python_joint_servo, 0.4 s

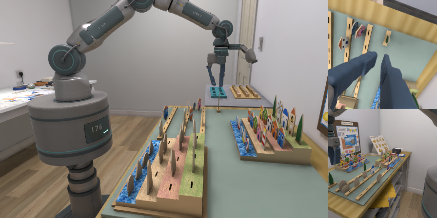R joints -33 48 68 0 64 107, 606 369 155, 0 -1 -100, 96 27 -1, 14. Torso joints 170. Base. Camera 822 -616 335, -45 85 -29, 89 46 -3
arm.servo_j([-0.572, 0.840, 1.192, -0.005, 1.113, 1.870])
arm.gripper.move(0.014)
torso.move(0.170)
base.move(0.000, 0.000, 0.000)

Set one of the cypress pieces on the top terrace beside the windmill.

arm.servo_j([-0.619, 0.926, 1.084, 0.000, 1.129, 1.915])
